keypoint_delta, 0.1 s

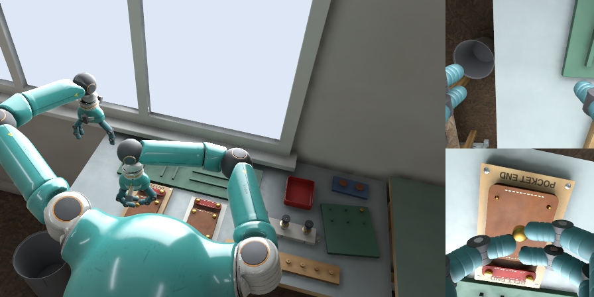R -198 1056 777, 1 100 -1, -100 1 1, 4, tips 0 -12 130, 12 12 132, -12 6 129. L -381 1028 1037, -1 100 1, 97 1 -24, 106, tips 0 62 145, 12 -61 147, -12 -61 147. Base. Camera 1158, 5 71 70, 100 -7 0

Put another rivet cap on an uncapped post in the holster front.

R467520498493501503502500502t500503498i500495498m500500500 L500500500505500499496500501t500500500i500500500m500500500 B500500500
